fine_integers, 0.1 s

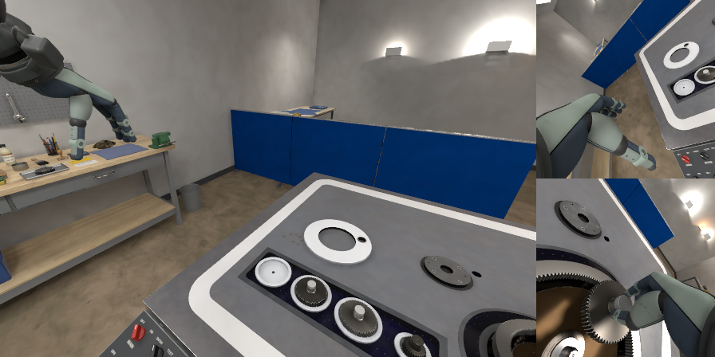R 593 -608 98, 0 -1 -100, 92 -39 0, 10, tips 12 25 104, 12 56 105, 5 38 53, -9 36 47. L 434 355 538, 0 0 -100, -100 0 0, 81, tips 13 10 103, 18 -89 104, 3 -89 105, -11 -90 102. Base. Camera 146 17 642, 88 20 -42, 22 -97 0
59328,-60791,9823,26113,17333,-36,974,1248,2454,10412,1240,5605,10483,533,3771,5253,-870,3577,4701,43426,35478,53827,22199,-22208,-38,8060,1261,1029,10332,1775,-8900,10427,336,-8949,10526,-1056,-9013,10209,0,0,0

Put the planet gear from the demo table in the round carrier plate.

59250,-60789,9773,26098,17321,-26,0,1517,5249,9216,1789,2866,9275,533,3775,5246,-893,3501,4775,43337,35569,53829,22200,-22208,2,8060,1261,1029,10332,1775,-8900,10427,335,-8949,10526,-1056,-9013,10209,3,1,1
